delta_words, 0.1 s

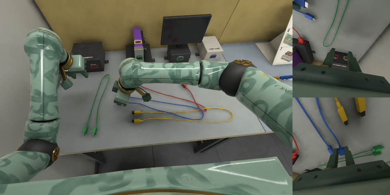R -112 523 303, -34 94 7, -21 0 -98, 20. L -271 437 372, -3 94 33, -100 0 -9, 38. Base. Head -5 59. Camera 574, 0 86 52, 100 0 0

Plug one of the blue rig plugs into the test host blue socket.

R right 26 up 20 away 14 cw 11 close 20 L right 0
